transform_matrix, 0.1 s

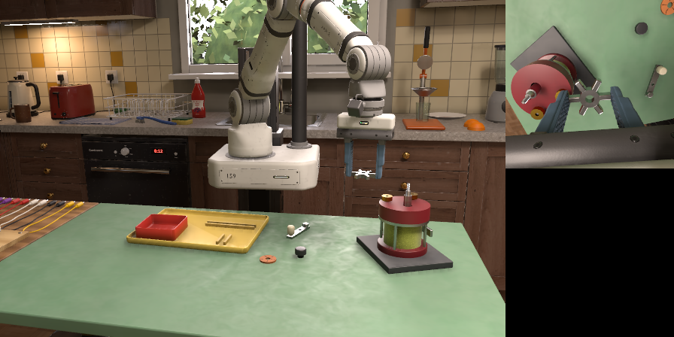R 568 334 184, 0 -1 -100, -21 -98 1, 51. Base. Camera 1568 271 438, -96 -17 -24, -17 99 -2
matrix: 0.977 -0.214 -0.003 0.568 -0.214 -0.977 -0.007 0.334 -0.002 0.007 -1.000 0.184; gripper: 0.051
base: 0.000 0.000 0.000

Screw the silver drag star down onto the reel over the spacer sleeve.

matrix: 0.975 0.223 -0.004 0.576 0.223 -0.975 -0.006 0.392 -0.005 0.005 -1.000 0.198; gripper: 0.041
